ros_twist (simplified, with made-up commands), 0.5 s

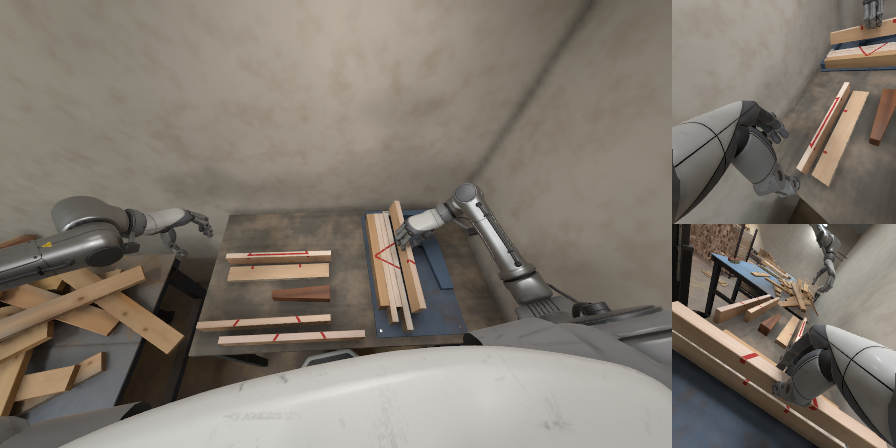R 458 -323 139, -7 19 -98, 5 98 18, 14, tips 16 35 134, 25 66 135, 6 65 135, -11 64 131. L 522 322 251, -7 -5 -100, -76 65 2, 62, tips 12 -12 134, 25 -90 136, 7 -90 136, -11 -90 131. Base. Head -10 54. Camera 126 -13 804, 57 -10 -81, -18 -98 0

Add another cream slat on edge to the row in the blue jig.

right_twist: {linear: {x: -0.004, y: -0.034, z: -0.119}, angular: {x: 0.27, y: -0.03, z: 0.02}}
right_gripper: {position: 0.000}
right_thumb: {thumb_x: -0.002, thumb_y: 0.000, thumb_z: 0.000}
right_index: {index_x: 0.000, index_y: 0.000, index_z: 0.000}
right_middle: {middle_x: 0.000, middle_y: 0.000, middle_z: 0.000}
right_ring: {ring_x: 0.000, ring_y: 0.000, ring_z: 0.000}
left_twist: {linear: {x: 0.000, y: 0.000, z: 0.000}, angular: {x: 0.00, y: 0.00, z: 0.00}}
left_gripper: {position: 0.063}
left_thumb: {thumb_x: 0.000, thumb_y: 0.000, thumb_z: 0.000}
left_index: {index_x: 0.000, index_y: 0.000, index_z: 0.000}
left_middle: {middle_x: 0.000, middle_y: 0.000, middle_z: 0.000}
left_ring: {ring_x: 0.000, ring_y: 0.000, ring_z: 0.000}
cmd_vel: {linear: {x: 0.000, y: 0.000}, angular: {z: 0.000}}
head: {pan: 0.00, tilt: 0.00}
